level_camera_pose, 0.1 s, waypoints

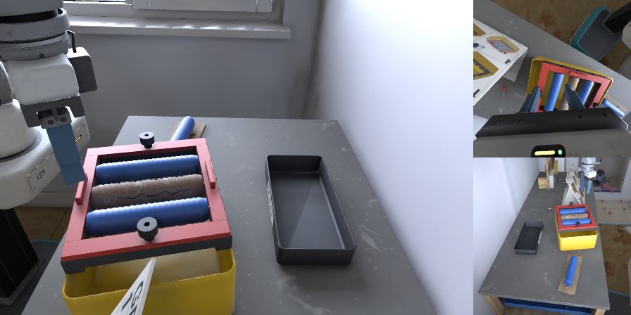R -182 222 306, -1 100 1, -53 -1 85, 49. Camera 482, 1 58 82, 100 -3 0
R454555326499600501447499585049

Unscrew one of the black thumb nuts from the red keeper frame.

R465559325499600501491499600042
